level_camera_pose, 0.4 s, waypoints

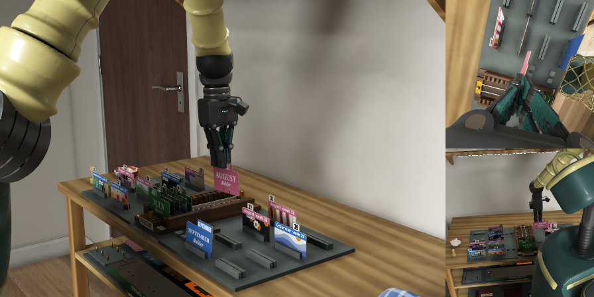R -11 371 1412, 4 100 -7, -83 0 -56, 1. Camera 541, 0 24 97, 100 2 0
R497593603504600493417500444001

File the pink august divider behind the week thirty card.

R477596615505599492417500444000
